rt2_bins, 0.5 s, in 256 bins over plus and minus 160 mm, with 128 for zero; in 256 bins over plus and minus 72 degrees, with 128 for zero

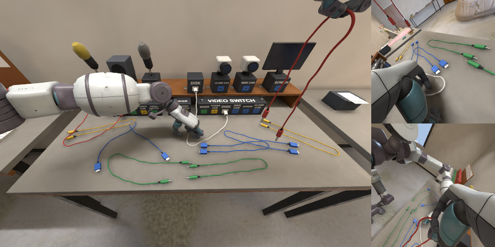R 547 -273 456, 0 0 -100, -11 99 0, 0, tips 25 50 133, 28 66 135, 9 56 78. L 635 -8 2, 1 0 -100, 19 98 0, 31, tips 24 -23 134, 24 -94 136, 9 -54 93. Base. Head 0 45. Camera 247 0 480, 71 0 -71, 0 -100 0

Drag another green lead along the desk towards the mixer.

0 129 130 128 128 128 128 254 128 128 128 128 128 128 128 128 128 126 136 171 127 128 129 193 128 126 127 128 130 127 128 128 128 128 128 128 128 128
